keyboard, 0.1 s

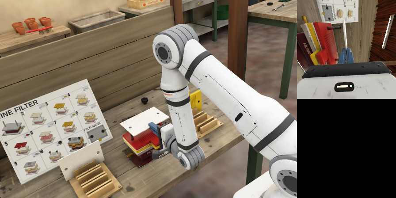R -71 618 818, -56 1 83, 0 -100 1, 3. Base. Camera 771, -7 52 85, 99 14 0

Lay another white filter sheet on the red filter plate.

> f5 x2
